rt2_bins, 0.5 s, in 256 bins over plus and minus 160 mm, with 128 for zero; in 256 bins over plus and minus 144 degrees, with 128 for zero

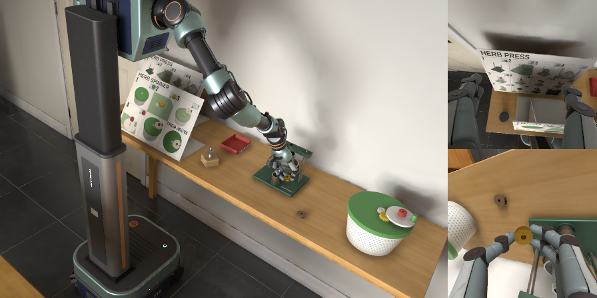R 306 -629 902, 21 -35 -91, 13 94 -33, 21, tips 0 -19 145, 12 20 146, -12 18 146. L 441 260 1162, 50 2 -87, 5 -100 0, 126, tips 0 75 145, 12 -74 147, -12 -74 147. Base. Camera -927 -1119 1862, 70 46 -55, 60 -79 10

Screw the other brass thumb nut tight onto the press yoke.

0 204 130 190 131 131 140 243 128 128 128 128 128 128 128 128 128 128 128 128 128 128 128 0 128 128 128 128 128 128 128 128 128 128 128 128
